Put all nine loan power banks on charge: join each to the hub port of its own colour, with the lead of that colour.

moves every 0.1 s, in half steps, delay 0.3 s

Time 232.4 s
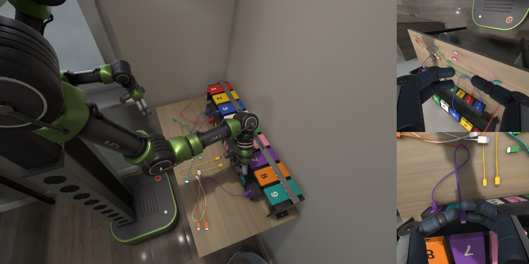C555 R544695342487599497469499595005t500486628i512505631m488512631e471628321 L437682404541582459472554579025t500522630i512480630m488479631e338615388

hold
hold
R502498501505502503500
R507498502510502505500
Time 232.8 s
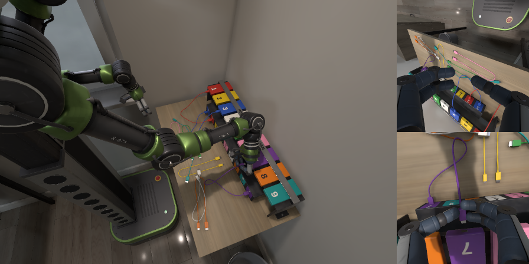C555 R547696343486599497468498595005t500486628i512505631m488512631e473627322 L437682404541582459472554579025t500522630i512480630m488479631e338615388

R509496503514502506500
R509496502514502506500
R507498502
R507498502505500503500
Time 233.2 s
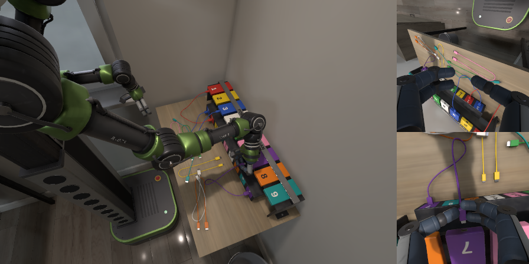C555 R548696344484599501469494595005t500486628i512505631m488512631e475626322 L437682404541582459472554579025t500522630i512480630m488479631e338615388

R507498502
R507498502
R507500502
R507502502
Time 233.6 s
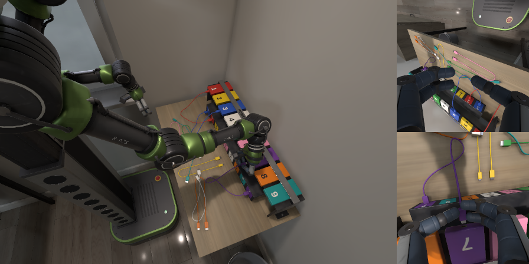C555 R549696344481598506470488595005t500486628i512505631m488512631e477625322 L437682404541582459472554579025t500522630i512480630m488479631e338615388

R505502503
R504500501
hold
hold
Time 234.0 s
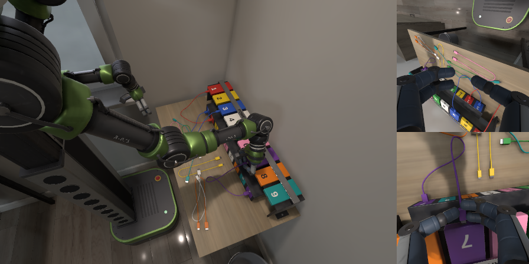C555 R550696345481598506470488595005t500486628i512505631m488512631e479624323 L437682404541582459472554579025t500522630i512480630m488479631e338615388

hold
hold
hold
R504498501501500498500
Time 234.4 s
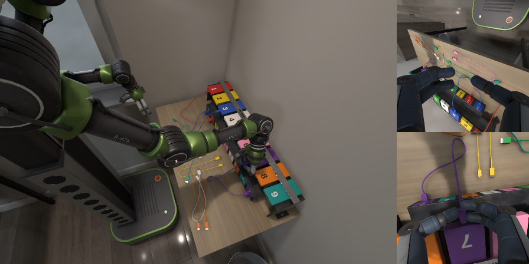C555 R551696345481598506470488595005t500486628i512505631m488512631e479624323 L437682404541582459472554579025t500522630i512480630m488479631e338615388

R507498502502500493500
R509496503509500472500
R511494503517498453500
R512492505523496437500
R509490503525492436500
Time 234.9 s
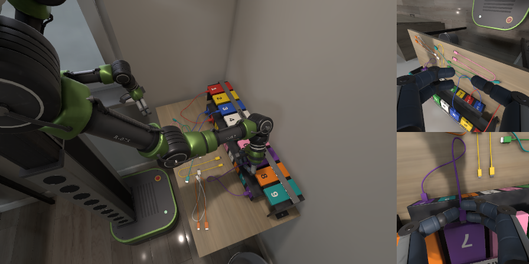C555 R551696345483598507469488594005t500486628i512505631m488512631e476625322 L437682404541582459472554579025t500522630i512480630m488479631e338615388

R512486507522488446500t500501500
R517486508516488462500t500501500 L500500500
R519492509508490479500t500502500
R522496510
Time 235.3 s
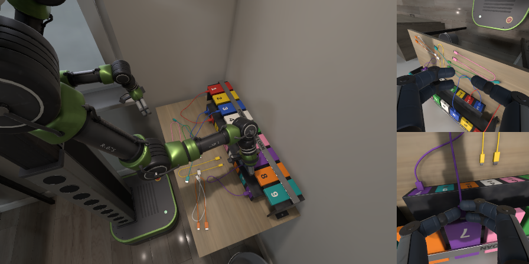C555 R552696345517597520462488592001t500488627i512503630m488510630e457634313 L437682404541582459472554579025t500522630i512480630m488479631e338615388

hold
hold
hold
hold
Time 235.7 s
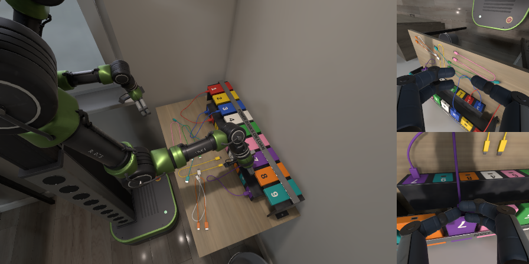C555 R553695346527593525457489589000t500488628i512503628m488509630e453635311 L437681404541582459472554579025t500522630i512480630m488479631e338615388

hold
R508500506
R503500503
R499500502t500499500i500502501m500502500
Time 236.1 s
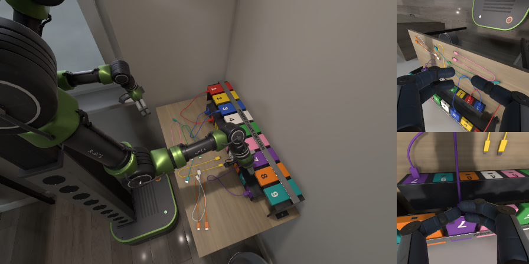C555 R553695346527593525457489589000t500488628i512503628m488509630e453635311 L436681404541582459472554579025t500522630i512480630m488479631e338615388

R497500503t500498501i500507502m500503501
Rt500492502i500514502m500510501
R498498501t500491502i500516502
Rt500491501i500516501
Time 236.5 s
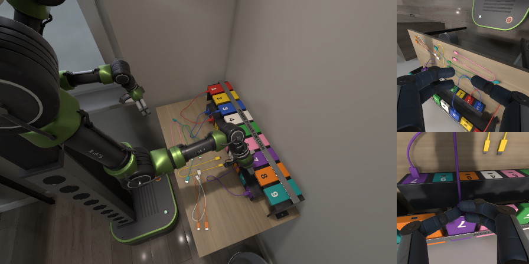C555 R553695346527593525456488589001t500488628i512503629m488510630e452636311 L437682404541582459472554579025t500522630i512480630m488479631e338615388

Rt500496500i500508500
Rt500499500i500502500
R498498499499500502500t500501500
R498486501491504511500
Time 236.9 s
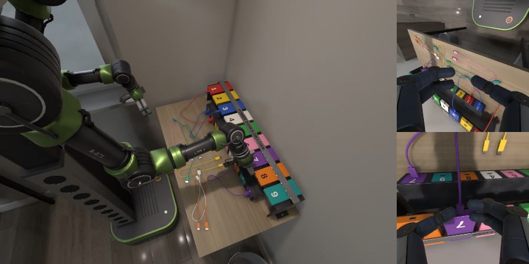C555 R553695346527593526456489589023t500479630i512519630m488518631e452636311 L437682404541582459471554579025t500522630i512480630m488479631e338615388

R498472501481508520500t500499500i500501500m500501500
R499458502469514530500t500499500i500501500
R496454501463516536500
R497464503471512529500m500501500
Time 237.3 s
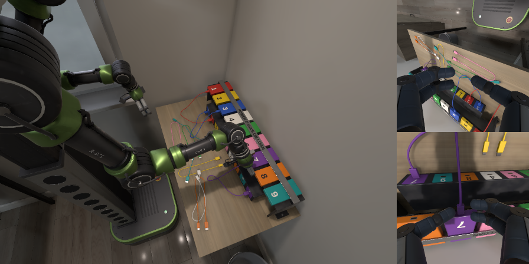C555 R552693346524594523457490590023t500479629i512520630m488519631e455635312 L437682404541582459472554579025t500522630i512480630m488479631e338615388

R496480501
hold
hold
hold
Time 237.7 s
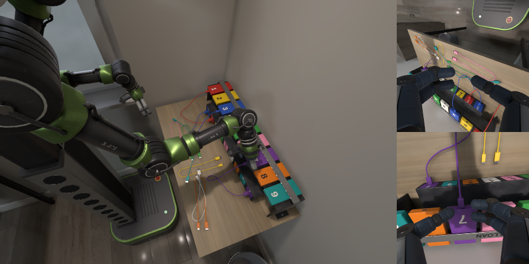C555 R552687346508600503466500594025t500478630i512521630m488520631e466630320 L437682404541582459471554579025t500522630i512480630m488479631e338615388

hold
hold
R472494498500524500500
R442492494500548500500
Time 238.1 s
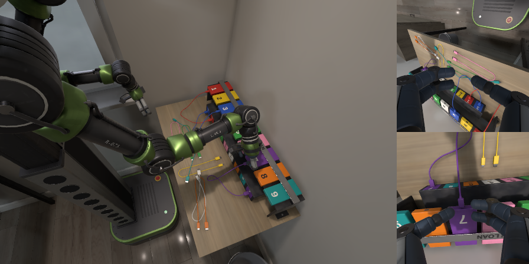C555 R551687346506600502466500594025t500478630i512521630m488521631e466630320 L437682404541582459472554579025t500522630i512480630m488479631e338615388

R418492491505562494500
R409498489509562489500
R407506488519556480500
R407512490528554473500
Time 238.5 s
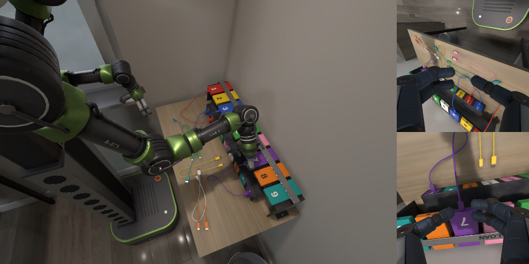C555 R546686345507600501483500598025t500478630i512521630m488521631e463632319 L437682404541582459471554579025t500522630i512480630m488479631e338615388

R411518489532554474500
R417522489534556480500
R426524490534560488500
R433526493532562495500
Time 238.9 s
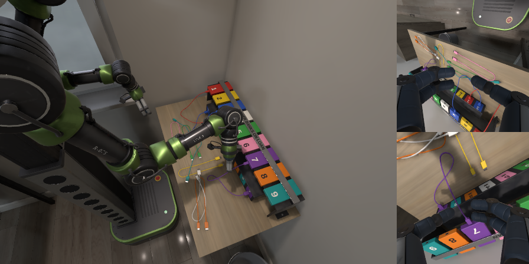C555 R530687344522597509517487598025t500478630i512521631m488521631e446637309 L437682404541582459472554579025t500522630i512480630m488479631e338615388

R438526493529562500500
R442526494528564504500
R444526494526564509500
R446526495525566514500
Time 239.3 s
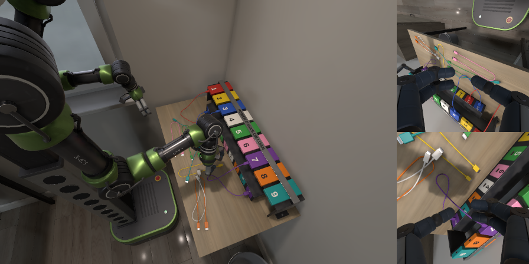C555 R518691343534592517548467581025t500478630i512521631m488521631e433638301 L437682404541582459472554579025t500522630i512480630m488479631e338615388

R446528495520564517500
R446528495516564520500
R446530495514564525500
R446532495510564528500
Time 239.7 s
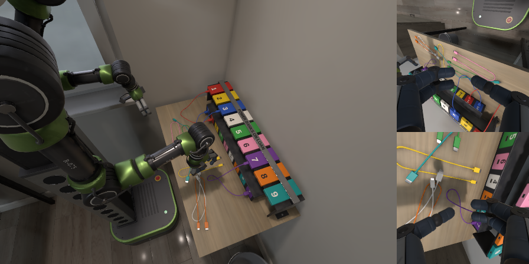C555 R508696342536592517577460550025t500478630i512521631m488521631e426637297 L437682404541582459472554579025t500522630i512480630m488479631e338615388

R447538497505562532500
R449542496502560535500
R453550497497558538500
R459556495493552540500
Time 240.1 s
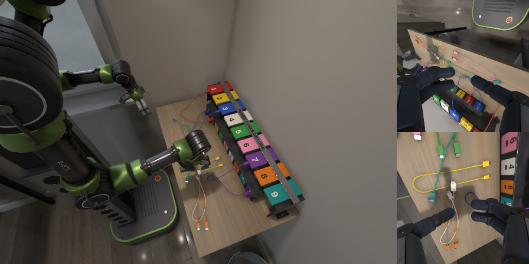C555 R498701341528595512595471513025t500478630i512521631m488521631e423637296 L437682404541582459472554579025t500522630i512480630m488479631e338615388

R470560498491532534500
R485556498492512523500
R494538500
R498518501
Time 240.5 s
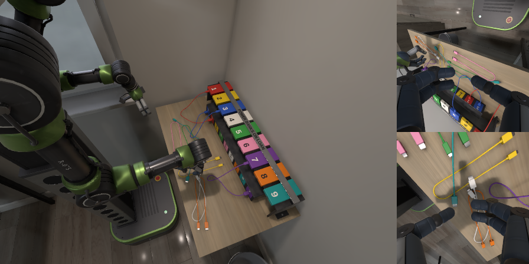C555 R489711340508600503598493480025t500478630i512521631m488521631e427637299 L437682404541582459472554579025t500522630i512480630m488479631e338615388

hold
R499500498500500500500
hold
R499502498
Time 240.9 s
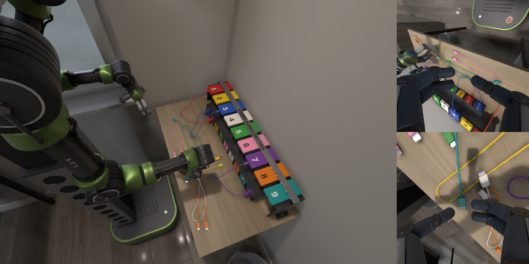C555 R488717340501600500598499478025t500478630i512521631m488521631e430638300 L437682404541582459472554579025t500522630i512480630m488479631e338615388

R498514494
R497526488500498500500
R495536483
R495540483501498502500
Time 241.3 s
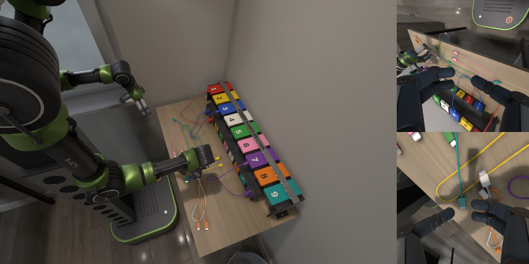C555 R488717340501600500598499478025t500478630i512521631m488521631e430638300 L437682404541582459472554579025t500522630i512480630m488479631e338615388

R498538486
R500536494
R499526498
R498518501
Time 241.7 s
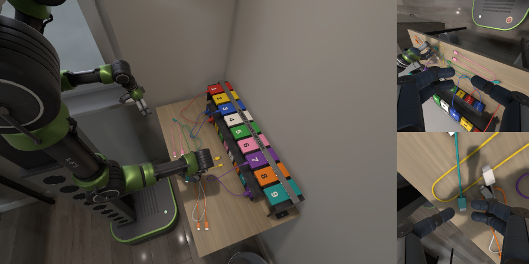C555 R487724337500600500598500479025t500478630i512521631m488521631e431638301 L437682404541582459472554579025t500522630i512480630m488479631e338615388

R500508506
R501504512
R503502518
R504502520
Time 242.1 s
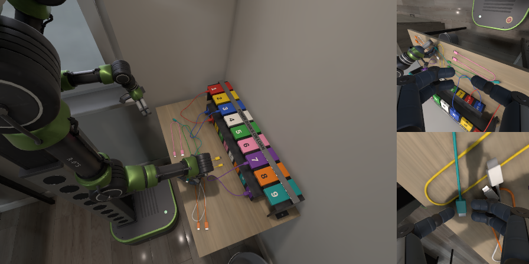C555 R487728337500600500598500479025t500478629i512521630m488521631e433638301 L437682404541582459472554579025t500522630i512480630m488479631e338615388

hold
Rt500499501
Ri500500501
hold
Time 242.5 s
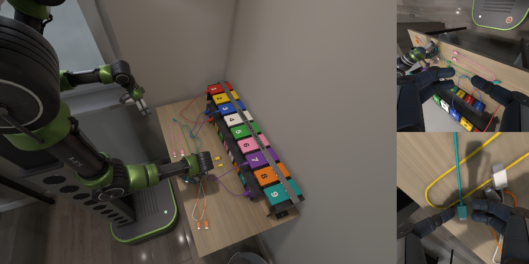C555 R488728340500600500598500479025t500479629i512521630m488521631e434638302 L437682404541582459472554579025t500522630i512480630m488479631e338615388

hold
R501500502
hold
R502506501
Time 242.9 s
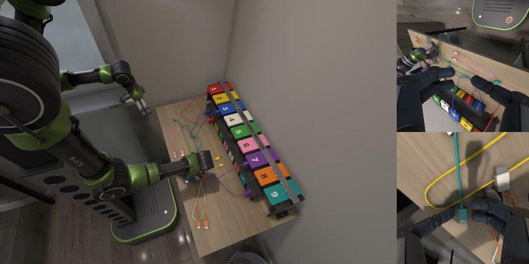C555 R488728340500600500598500479025t500479629i512521631m488521631e434638302 L437682404541582459472554579025t500522630i512480630m488479631e338615388

R502510499t500499501
R500512500t500504501i500494500m500495500
Rt500504501
Rt500504501i500495500m500495500
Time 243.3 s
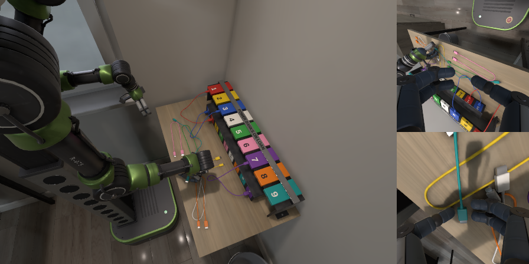C555 R488728340500600500598501479025t500478629i512520631m488521631e435638302 L437682404541582459472554579025t500522630i512480630m488479631e338615388

Rt500504501i500495500m500495500
R506510498t500504501i500495500m500495500
Ri500495500m500495500
Rt500498501i500495500m500501500
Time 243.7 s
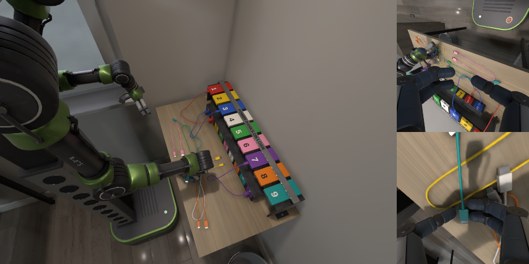C555 R487728340499600500598501479017t500482628i512515631m488516631e435638302 L437682404541581459472554579025t500522630i512480630m488479631e338615388

Ri500495500m500501500
Ri500495500
hold
Rt500498502i500495501
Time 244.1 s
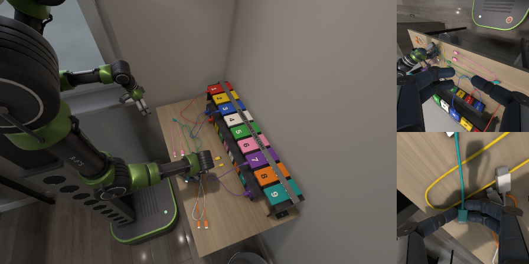C555 R488729340499600500598501479011t500484628i512510630m488513630e435638303 L437682404541582459472554579025t500522630i512480630m488479631e338615388

hold
Rt500498502i500495501
Ri500495500
Ri500497500
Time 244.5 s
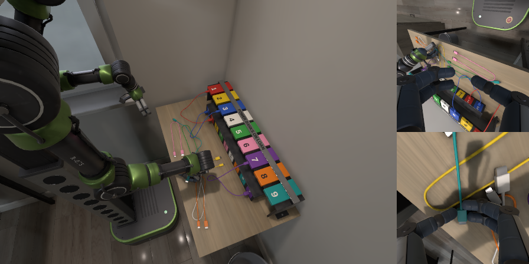C555 R488729340500600501598501479010t500482628i512506630m488514630e435638303 L437682404541582459472554579025t500522630i512480630m488479631e338615388

Rt500501501i500499499m500499500
Rt500503499i500497498m500497499
hold
hold
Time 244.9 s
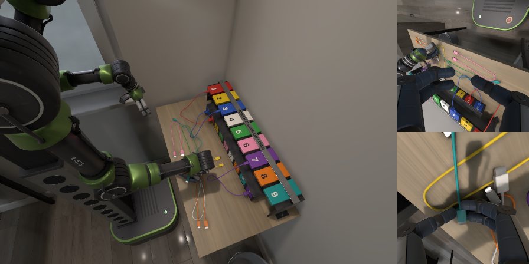C555 R488729340500600501598500479010t500482628i512504631m488514630e435638303 L437682404541582459472554579025t500522630i512480630m488479631e338615388

Ri500497499
hold
hold
R498500499t500505499i500495498m500496499
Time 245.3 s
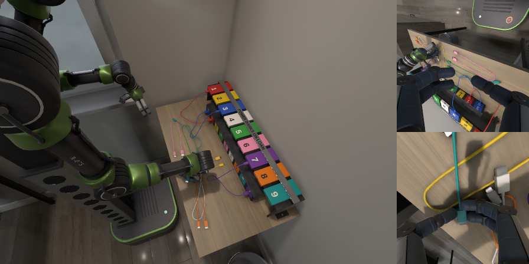C555 R488729340500600500598500479009t500483627i512505630m488513630e435638303 L437682404541582459472554579025t500522630i512480630m488479631e338615388

R498494499t500507497i500493496m500494497
R498488499
R499482498t500507497m500494497
R499476498i500493496
R498472501500498500500
R498460507499492498500t500507497
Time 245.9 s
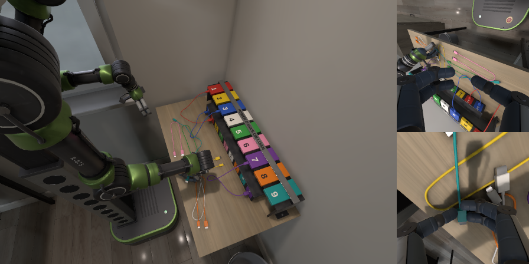C555 R488728340500600500598500479007t500484627i512504630m488512630e434638302 L437682404541582459472554579025t500522630i512480630m488479631e338615388

R495446512501486496500
R493428519506480486500
R487412527514474475500
R484396536519466465500
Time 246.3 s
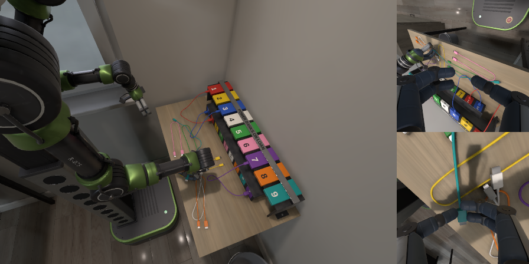C555 R488722341500600500598500482007t500484627i512504630m488512630e432638301 L437682404541582459472554579025t500522630i512480630m488479631e338615388

R479388544522460460500
R477384550522454460500
R475384555520448461500
R476386559518446463500
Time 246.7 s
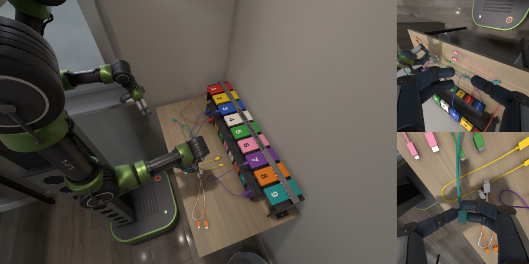C555 R486706346515598509599485498007t500484627i512504630m488512630e422636294 L437682404541582459472554579025t500522630i512480630m488479631e338615388

R475390564518444463500
R478392567518444463500
R476394568518444463500
R479394569518444463500
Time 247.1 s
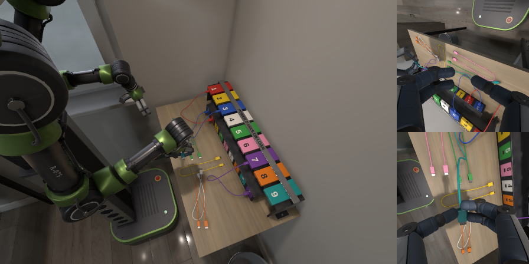C555 R482685356532590528589461524007t500484627i512504630m488512630e417635286 L437682404541582459472554579025t500522630i512480630m488479631e338615388

R479394571516446464500
R480396575516448464500
R483396576516450464500
R485400577516454464500
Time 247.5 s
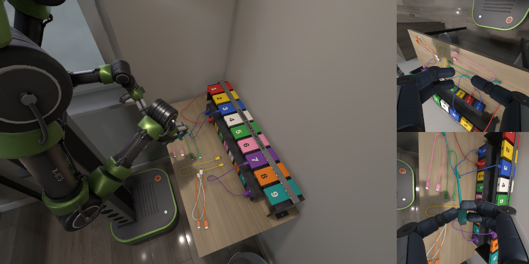C555 R478666369538578550565440546007t500484627i512504630m488512630e420635283 L437682404541582459472554579025t500522630i512480630m488479631e338615388

R492400579516458464500
R500404584517464466500
R506406586516470468500
R509412581515476473500
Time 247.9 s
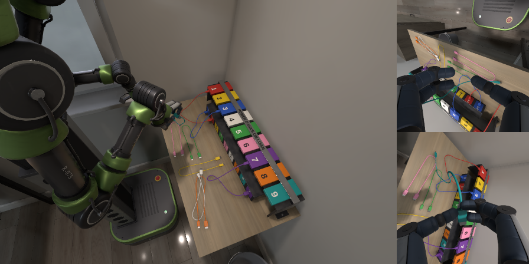C555 R475647383536564568534423554007t500484627i512504630m488512630e426636287 L437682404541582459472554579025t500522630i512480630m488479631e338615388

R509418572514480475500
R509422564512484478500
R508424556512486478500
R508424550513488480500
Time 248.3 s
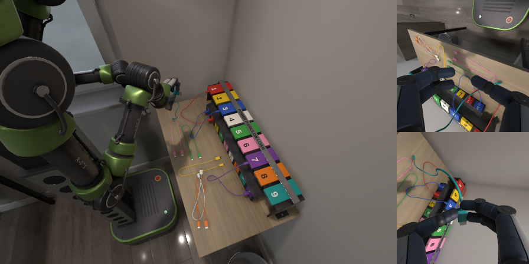C555 R476631398534551579509414551007t500484627i512504630m488512630e433638300 L437682404541582459472554579025t500522630i512480630m488479631e338615388

R509426545513490481500
R511424543513492481500
R510424541512492484500
R509422539512494484500
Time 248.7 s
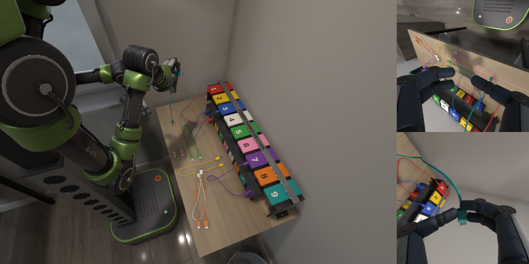C555 R478617408533540585494411545007t500484627i512504630m488512630e437637310 L437682404541582459472554579025t500522630i512480630m488479631e338615388

R508426535513494486500
R505448524
R503474510505498494500
hold
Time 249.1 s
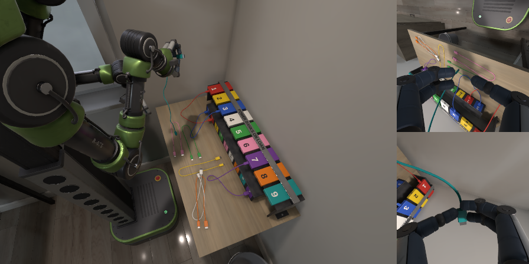C555 R480603416532531590483409538007t500484627i512504630m488512630e441635321 L437682404541582459472554579025t500522630i512480630m488479631e338615388

R499498496502500499500
hold
hold
hold
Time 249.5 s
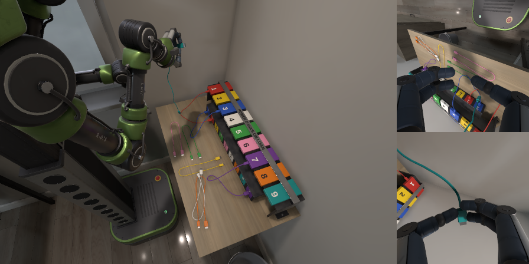C555 R480599418532527591479409535007t500484627i512504630m488512630e441635323 L437682404541582459472554579025t500522630i512480630m488479631e338615388

hold
hold
hold
hold
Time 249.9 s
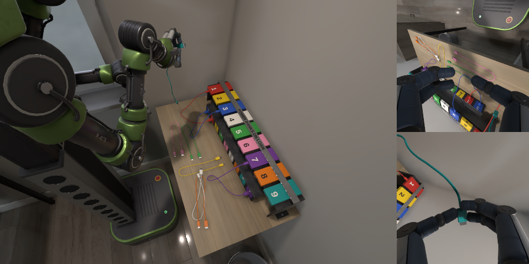C555 R480599418532527591479408534007t500484627i512504630m488512630e441635323 L437682404541582459472554579025t500522630i512480630m488479631e338615388

hold
hold
hold
hold
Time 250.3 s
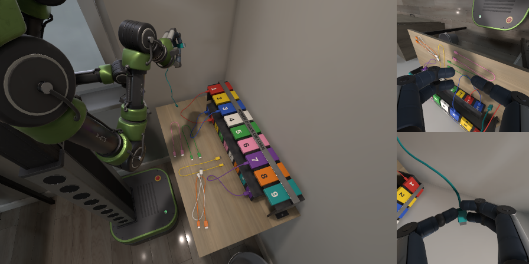C555 R480599418532527591479408534007t500484627i512504630m488512630e441635323 L437682404541582459472554579025t500522630i512480630m488479631e338615388

hold
hold
hold
hold
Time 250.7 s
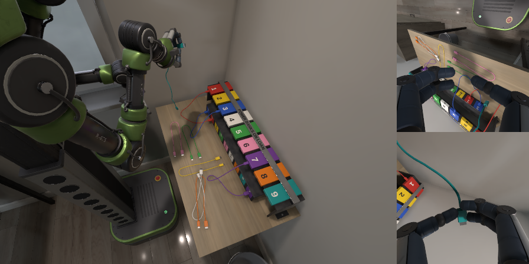C555 R480599418532527591479408534007t500484627i512504630m488512630e441635323 L437682404541582459472554579025t500522630i512480630m488479631e338615388

hold
hold
hold
hold
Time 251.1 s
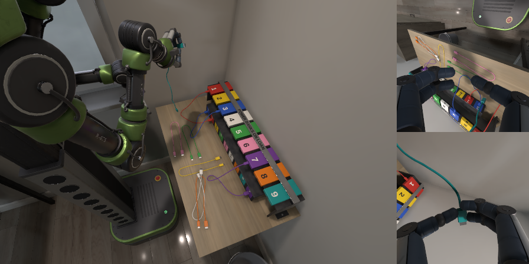C555 R480599418532527591479408534007t500484627i512504630m488512630e441635323 L437682404541582459472554579025t500522630i512480630m488479631e338615388

hold
hold
hold
hold
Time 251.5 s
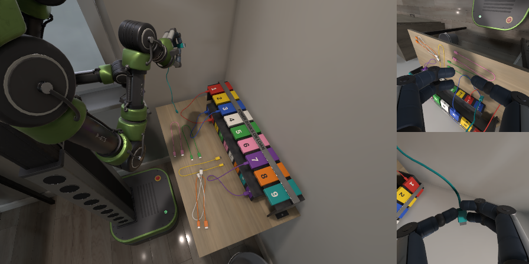C555 R480599418532527591479408534007t500484627i512504630m488512630e441635323 L437682404541582459472554579025t500522630i512480630m488479631e338615388

hold
hold
hold
hold
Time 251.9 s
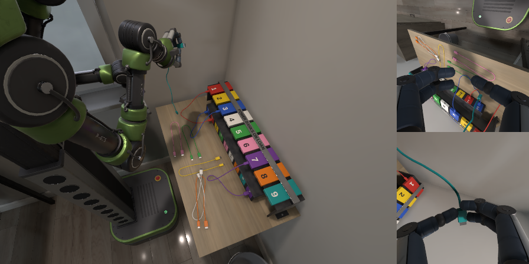C555 R480599418532527591479408534007t500484627i512504630m488512630e441635323 L437682404541582459472554579025t500522630i512480630m488479631e338615388

hold
hold
hold
hold
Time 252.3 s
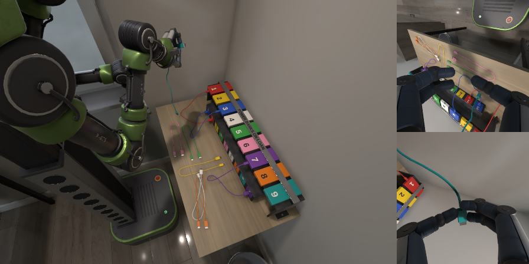C555 R480599418532527591479408534007t500484627i512504630m488512630e441635323 L437682404541582459472554579025t500522630i512480630m488479631e338615388

hold
Ri500493496
hold
hold
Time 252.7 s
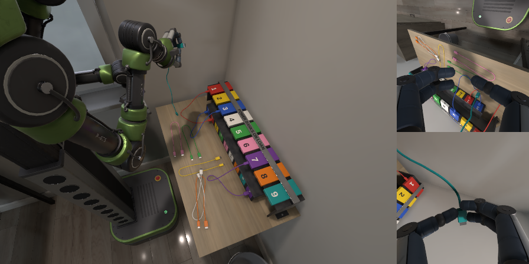C555 R480599418532527591479408534007t500484627i512504630m488512630e441635323 L437682404541582459472554579025t500522630i512480630m488479631e338615388

hold
hold
hold
hold
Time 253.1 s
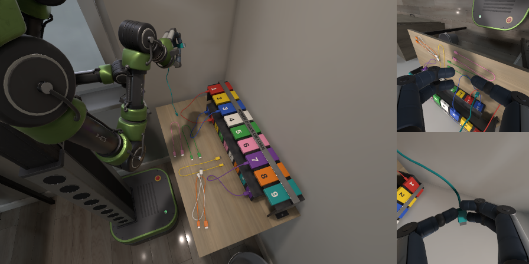C555 R480599418532527591479408534007t500484627i512504630m488512630e441635323 L437682404541582459472554579025t500522630i512480630m488479631e338615388

hold
hold
hold
hold
